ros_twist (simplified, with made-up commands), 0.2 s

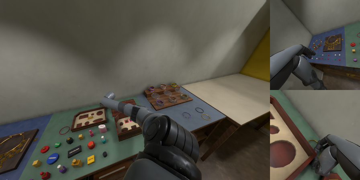R 685 -511 -7, 1 1 -100, 95 -31 1, 0, tips 17 38 107, 24 52 109, 6 44 69, -13 40 61. L 536 274 383, 0 0 -100, -100 0 0, 96, tips 17 13 122, 29 -106 123, 6 -107 125, -18 -107 121. Base. Head -60 33. Camera 94 -77 644, 42 -73 -55, -87 -50 0

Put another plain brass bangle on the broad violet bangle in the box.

right_twist: {linear: {x: 0.000, y: 0.000, z: 0.000}, angular: {x: 0.00, y: 0.00, z: 0.00}}
right_gripper: {position: 0.000}
right_thumb: {thumb_x: 0.000, thumb_y: 0.000, thumb_z: 0.000}
right_index: {index_x: 0.000, index_y: 0.000, index_z: 0.000}
right_middle: {middle_x: 0.000, middle_y: 0.000, middle_z: -0.012}
right_ring: {ring_x: 0.000, ring_y: 0.005, ring_z: -0.016}
left_twist: {linear: {x: 0.000, y: 0.000, z: 0.000}, angular: {x: 0.00, y: 0.00, z: 0.00}}
left_gripper: {position: 0.096}
left_thumb: {thumb_x: 0.000, thumb_y: 0.000, thumb_z: 0.000}
left_index: {index_x: 0.000, index_y: 0.000, index_z: 0.000}
left_middle: {middle_x: 0.000, middle_y: 0.000, middle_z: 0.000}
left_ring: {ring_x: 0.000, ring_y: 0.000, ring_z: 0.000}
cmd_vel: {linear: {x: 0.000, y: 0.000}, angular: {z: 0.00}}
head: {pan: 0.00, tilt: 0.00}
